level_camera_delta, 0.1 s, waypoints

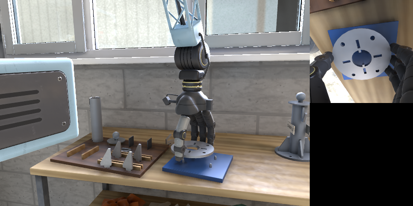R 111 273 733, 0 100 0, 60 0 80, 128, tips 0 -76 177, 30 70 178, 0 76 179, -30 70 178. Camera 340, 0 18 98, 100 2 0

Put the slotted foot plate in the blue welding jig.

R524516504501506499486t500533501i500481501m500483502r500481501
